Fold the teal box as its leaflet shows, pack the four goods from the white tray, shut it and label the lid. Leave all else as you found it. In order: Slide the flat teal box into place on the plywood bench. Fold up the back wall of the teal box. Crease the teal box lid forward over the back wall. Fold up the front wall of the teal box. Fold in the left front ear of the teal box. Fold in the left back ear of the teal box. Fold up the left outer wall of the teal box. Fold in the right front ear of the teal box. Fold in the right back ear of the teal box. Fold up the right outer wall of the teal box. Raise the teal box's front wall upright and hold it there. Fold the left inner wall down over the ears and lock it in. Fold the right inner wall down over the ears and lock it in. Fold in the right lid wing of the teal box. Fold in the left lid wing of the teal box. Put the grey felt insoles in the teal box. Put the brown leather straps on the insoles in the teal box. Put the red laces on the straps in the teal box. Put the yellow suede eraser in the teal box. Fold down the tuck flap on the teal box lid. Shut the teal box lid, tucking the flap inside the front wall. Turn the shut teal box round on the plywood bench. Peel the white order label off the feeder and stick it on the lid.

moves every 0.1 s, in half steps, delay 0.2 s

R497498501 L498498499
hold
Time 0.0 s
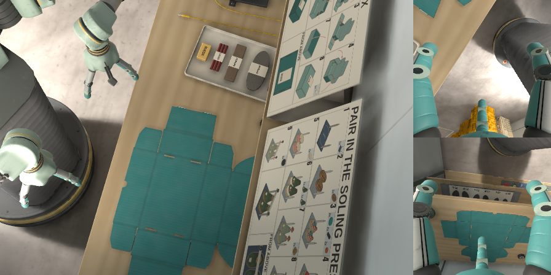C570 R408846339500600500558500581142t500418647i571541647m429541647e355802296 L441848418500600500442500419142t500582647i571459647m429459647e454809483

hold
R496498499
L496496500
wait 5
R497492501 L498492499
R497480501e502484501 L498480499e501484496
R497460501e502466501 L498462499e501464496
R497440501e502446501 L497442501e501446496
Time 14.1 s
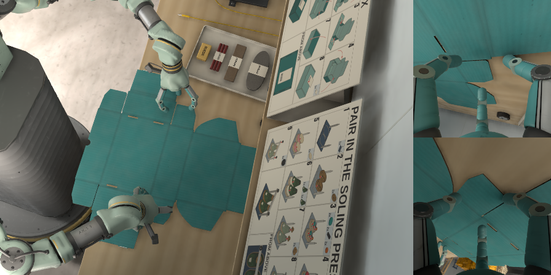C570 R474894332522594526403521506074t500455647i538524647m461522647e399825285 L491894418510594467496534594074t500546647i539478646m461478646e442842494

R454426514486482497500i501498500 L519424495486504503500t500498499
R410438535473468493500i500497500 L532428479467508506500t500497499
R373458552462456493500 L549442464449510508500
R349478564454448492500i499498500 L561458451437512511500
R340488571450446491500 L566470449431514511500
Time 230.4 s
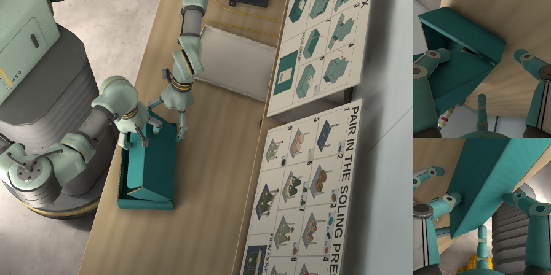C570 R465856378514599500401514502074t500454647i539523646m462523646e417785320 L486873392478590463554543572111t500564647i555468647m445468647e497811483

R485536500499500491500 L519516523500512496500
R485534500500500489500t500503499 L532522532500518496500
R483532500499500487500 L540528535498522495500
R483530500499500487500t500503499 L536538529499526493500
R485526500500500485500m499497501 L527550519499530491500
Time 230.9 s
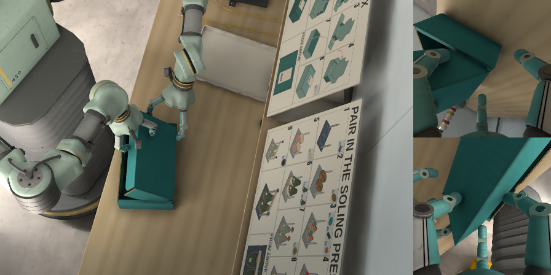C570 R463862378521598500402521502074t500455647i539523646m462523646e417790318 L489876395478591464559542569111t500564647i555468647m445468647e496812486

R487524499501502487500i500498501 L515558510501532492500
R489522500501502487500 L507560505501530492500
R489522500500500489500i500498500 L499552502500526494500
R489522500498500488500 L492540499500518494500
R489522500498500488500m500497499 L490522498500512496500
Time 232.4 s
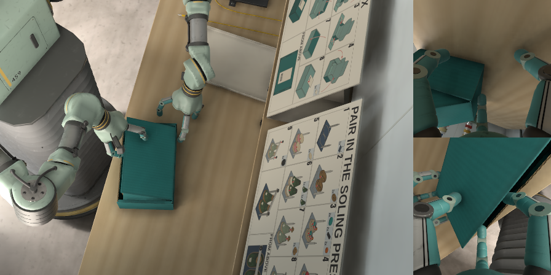C570 R458873378542591499409542502074t500454647i539522647m461522647e415799314 L493891399475592470577537551111t500564647i555468647m445468647e496818484

hold
Rt500503499
hold
R498500499499500504500
R497498497498500525500m501499500
R495496496499500549500t500504500
R493500497502500570500
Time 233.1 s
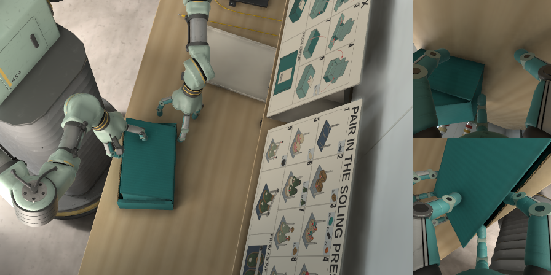C570 R457874378542591499409542502075t500454646i539522647m461522647e415799314 L493891399475592470577537551111t500564647i555468647m445468647e496818484

R492506499505500579500
R493518501505502567500i499499499
R492524503504500549500
R492522503503500529500i499498499
hold
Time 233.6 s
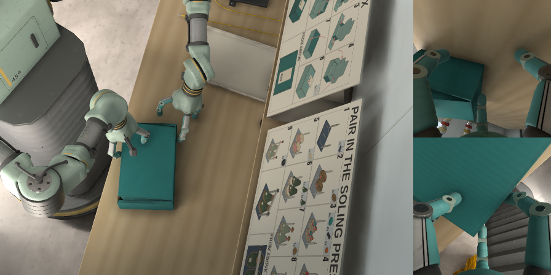C570 R456875377502600499400502502075t500454647i539523647m461523647e420797320 L493891399475592470577537551111t500564647i555468647m445468647e496818484

Ri500500501m500501500
Ri500501501m500501500
hold
Rt500501500
R498498499 L499498502
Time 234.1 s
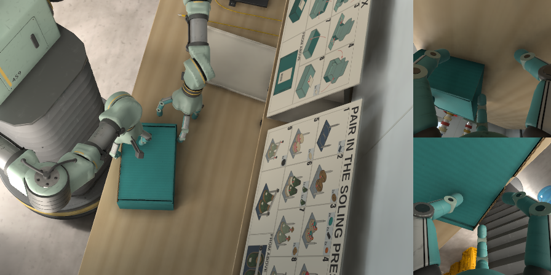C570 R455878378493600500400493502072t500457646i539522647m462522647e421799322 L493891399475592470577537551111t500564647i555468647m445468647e496818484

R498480499t500500499 L505496515500500496500
R499462493500502500500t500499500 L511496532499498493500
R501450466503506499500 L515494549500498489500
R504452432507512499500t500498501 L514494562500498485500
R505468392513520499500 L505494567502496484500e487484559
R509484359518526499500t500499500 L493494566502496484500e485484559
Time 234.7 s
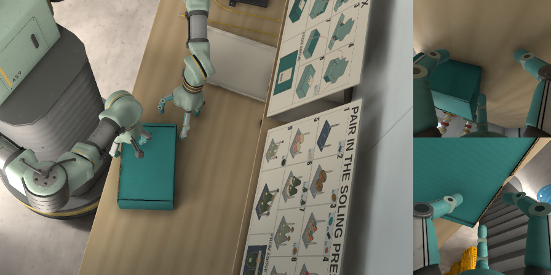C570 R455873376493600501400493503073t500456646i539522647m461522647e419795319 L494891404479593470578535552111t500564647i555468647m445468647e495817490

R509496340520530497500 L476494559503494486500e485484552
R510500331520530497500 L461496549504496489500
R511502330520530497500 L450496532505496493500
R510502331519530497500 L445496512504498500500
R510506331519530497500 L442494498505498504500
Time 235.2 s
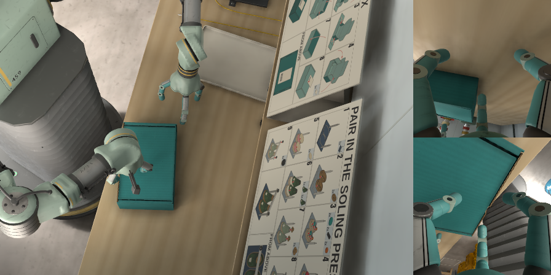C570 R458871350495599513402492519073t500455647i539522647m461522647e401798303 L492890415488595471580526554111t500564647i555468647m445468647e492814500

R511512340518530499500 L441496491504500506500
R512532369514524497500 L444496490504500506500
R513554408512518498500 L448496490504500506500
R514572450 L464496494
R513578479
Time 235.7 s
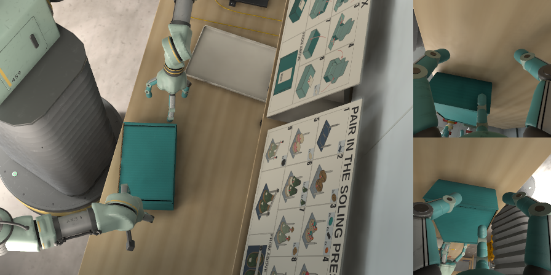C570 R461874321499597526407490536073t500455647i539522647m461522647e392804296 L482890415487596473579526556111t500564647i555468647m445468647e493815498

R510572497
R505560504
R500538504 L496498500
R499520504
hold
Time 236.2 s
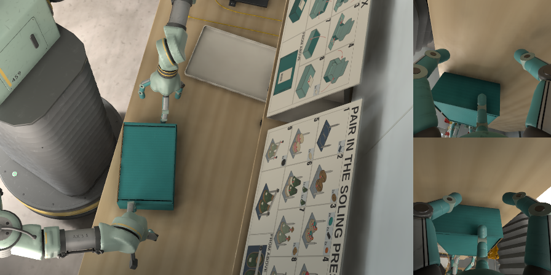C570 R463887317501596528408489538073t500455647i539522647m461522647e395812298 L479890414485596474578527556111t500564647i555468647m445468647e493815497

hold
hold
hold
Rm499500500
hold
R499498504
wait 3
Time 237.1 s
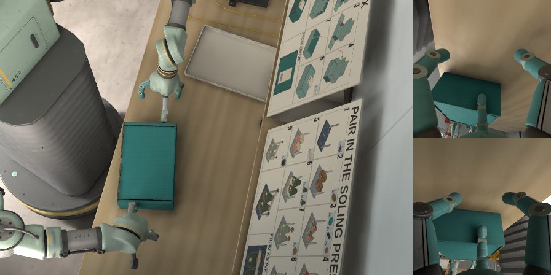C570 R463889317501596528408490538073t500455647i539522647m462522647e395813298 L478890414485596474578527556111t500564647i555468647m445468647e493815497

hold
R489498500499504502500 L509496495501504498500
R478498500499508502500m498500500 L517496490501506498500
R464496505499516502500 L532496485501512496500
R453496509499520502500 L542496482502516494500
R443496518499526504500m499501500 L551496480503520493500
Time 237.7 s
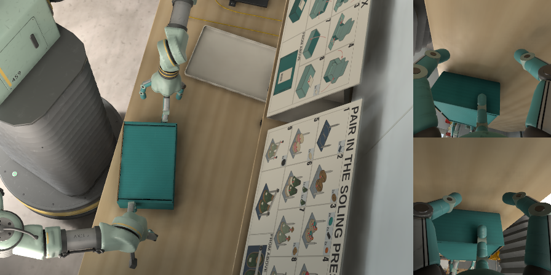C570 R462889317501596528410489541074t500455647i539522647m461522647e393813297 L481890413485596475580526554111t500564647i555468647m445468647e494815495

R436496524499528504500 L559496476501522492500
R433496531499530504500m500501500 L562496473501522492500m499500500
R436498537500532504500 L564496470500524494500e512484455
R440498542500532504500 L563496467499524493500
R444498547502532505500m499501500 L564498463499524493500
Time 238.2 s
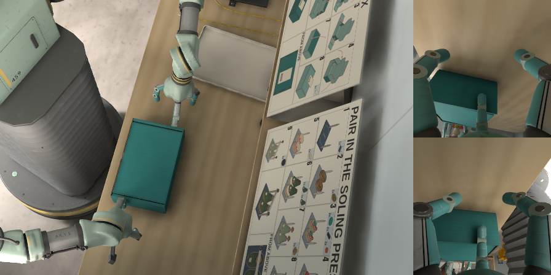C570 R451889321504596526419488557073t500455647i539522647m461522647e382812292 L492890409486597478587522543111t500564647i555468647m446469647e496813489

R449498551502532505500 L564498463497524492500
R452498554503532503500 L563498461497524492500m498499500
R458498561503532503500e481502494 L561498460497524492500
R462498562503532503500e486506497 L560498458497524492500
R467498566503530503500 L557500456496524494500m499498500
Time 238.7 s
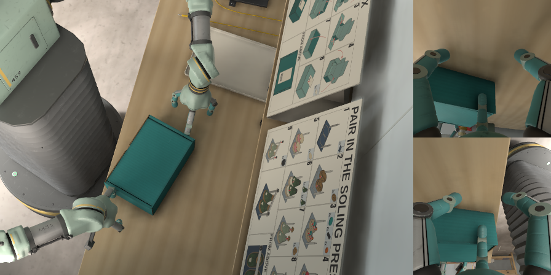C570 R441889330507596526433485573073t500455647i539522647m462522647e374814289 L504890402487597479594519528111t500564647i555468647m445469647e497811480

R472498570505532504500m498501500 L555500455494524493500
R477498573505532504500 L551500454493524495500
R481498574506532502500 L549500453493524495500
R487498575504530501500 L546500456493524497500
R491498570504528501500m497501500 L541500458493522497500
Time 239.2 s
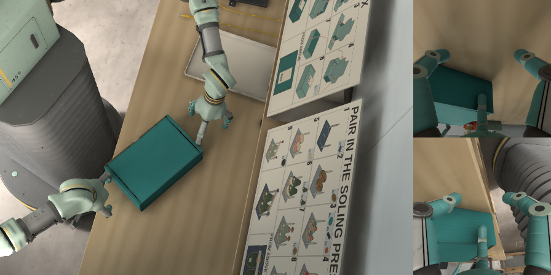C570 R436889343510596527450482584073t500455647i539522647m462522647e373816289 L515890393487597478598516512112t500564647i555468647m445468647e498813470

R495498561504522501500 L531500465494518498500m499500499
R498498547504518501500 L522498472494514498500m500500499
R499498530 L513498484
hold
hold
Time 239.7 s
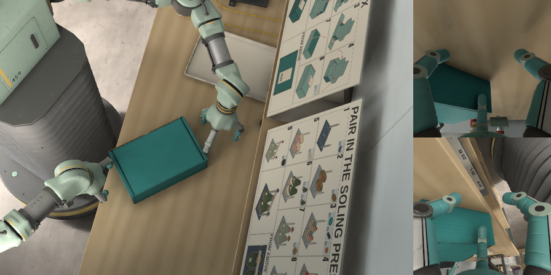C570 R435889354513595527463479590074t500455647i539522647m461523647e377819291 L522891387485596476599516500111t500564647i555468647m445469646e498814461

L498498499
Rm499500500
Lm499499500
hold
R496496500t500504500i496498500m503498500 L499496504t500496500i496502500m504502501
R486484492t500512500i489494500m510494500 L504484517t500488500i490506500m511506501
R476470479t500512500m510494500 L512472535501502498500i489506500m511506500
R484444455t500512500i489494500m510494500 L518462568504510489500t500491500i490506500m510506500
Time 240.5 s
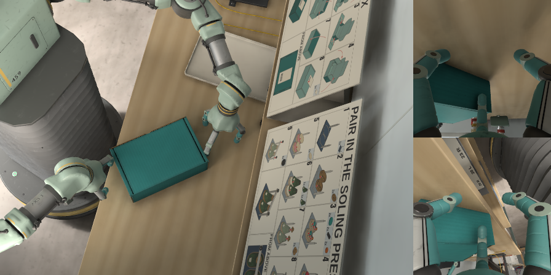C570 R435889354513595527463479591067t500459647i536521647m463521647e377819291 L522890386485596476599515499104t500560647i552470647m448470647e498815461

R503426434501498498500t500512500i489494500m511494500 L520460599506520479500i490506500m510506500
R547418426507490494500t500505500i495497500m510494500 L522458627510530470500t500497500i490506500m510506500
R589422430513480488500t500505500i495497500m505497500 L524460648513538462500t500496500i490506500m510506500
R626440450521470485500t500501499i498499499 L531460659515546457500t500492500i489506500m511506500
R654456467528462479500t500507498i492495497m506497497 L538464662516550450500t500488500i489506500m511506500
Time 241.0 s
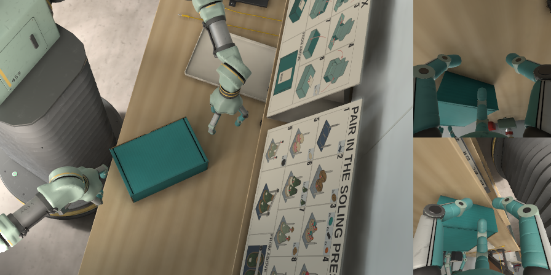C570 R438878343514594530460478589037t500473647i523514647m478513647e371812288 L526884404495598481599502487073t500550647i537479647m464479647e498807476

R665470481531458478500t500501500i499499500m501499500 L550466658518556445500t500488500i495502500m505503500
R669478487532458474500t500505498i493496497m508495497 L563470655520562439500t500488500i495503500m505503500e464470621
R659480491531460476500t500509497i488493495m513493495 L573474646522566435500t500498499i497502499m504502499e459478613
R641484492528464479500t500499501i502501501m499501501 L583480637523568432500t500496498i491505497m509505497
R613488494523472481500 L593486622521568431500t500499500i499500500m501501500
